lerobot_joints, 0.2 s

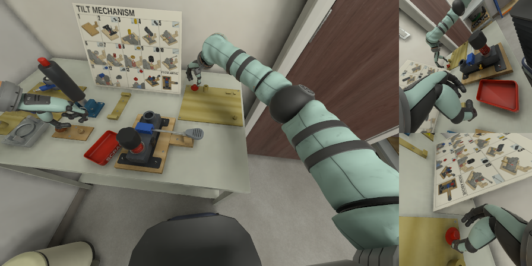R joints 92 27 -54 47 88 -67 20, 742 -49 46, 0 0 -100, 84 55 0, 41, tips 12 13 105, 20 66 105, 5 66 105. L joints 64 101 -49 111 145 -65 -31, 481 319 110, 0 0 -100, -39 92 0, 10, tips 14 -23 90, 15 -56 91, 5 -36 62. Torso joints 135. Base. Head -6 42. Camera 217 -7 440, 52 -8 -85, -10 -99 3
{"right_j1.pos": 91.9, "right_j2.pos": 27.4, "right_j3.pos": -54.3, "right_j4.pos": 46.6, "right_j5.pos": 87.8, "right_j6.pos": -66.8, "right_j7.pos": 20.2, "right_grip.pos": 51, "right_thumb_x.pos": 12.3, "right_thumb_y.pos": 12.6, "right_thumb_z.pos": 104.6, "right_index_x.pos": 19.9, "right_index_y.pos": 66.3, "right_index_z.pos": 105.1, "right_middle_x.pos": 5.4, "right_middle_y.pos": 65.9, "right_middle_z.pos": 104.9, "left_j1.pos": 64.4, "left_j2.pos": 101.5, "left_j3.pos": -49.5, "left_j4.pos": 110.5, "left_j5.pos": 145.1, "left_j6.pos": -65.0, "left_j7.pos": -30.6, "left_grip.pos": 13, "left_thumb_x.pos": 14.4, "left_thumb_y.pos": -23.1, "left_thumb_z.pos": 90.4, "left_index_x.pos": 14.7, "left_index_y.pos": -55.8, "left_index_z.pos": 91.3, "left_middle_x.pos": 5.2, "left_middle_y.pos": -36.1, "left_middle_z.pos": 62.2, "t1.pos": 135.2, "forward.pos": 0.0, "left.pos": 0.0, "turn_left.pos": 0.0, "pan.pos": -6.1, "tilt.pos": 42.0}

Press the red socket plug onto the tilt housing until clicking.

{"right_j1.pos": 91.6, "right_j2.pos": 27.2, "right_j3.pos": -54.4, "right_j4.pos": 46.4, "right_j5.pos": 87.5, "right_j6.pos": -66.4, "right_j7.pos": 19.9, "right_grip.pos": 40, "right_thumb_x.pos": 12.3, "right_thumb_y.pos": 19.6, "right_thumb_z.pos": 104.6, "right_index_x.pos": 20.0, "right_index_y.pos": 61.3, "right_index_z.pos": 105.1, "right_middle_x.pos": 5.4, "right_middle_y.pos": 60.9, "right_middle_z.pos": 104.9, "left_j1.pos": 64.4, "left_j2.pos": 101.4, "left_j3.pos": -49.5, "left_j4.pos": 110.5, "left_j5.pos": 145.1, "left_j6.pos": -65.0, "left_j7.pos": -30.6, "left_grip.pos": 13, "left_thumb_x.pos": 14.5, "left_thumb_y.pos": -22.4, "left_thumb_z.pos": 90.4, "left_index_x.pos": 14.7, "left_index_y.pos": -55.8, "left_index_z.pos": 91.3, "left_middle_x.pos": 5.2, "left_middle_y.pos": -36.2, "left_middle_z.pos": 62.4, "t1.pos": 135.2, "forward.pos": 0.0, "left.pos": -0.1, "turn_left.pos": 0.0, "pan.pos": -6.0, "tilt.pos": 42.0}
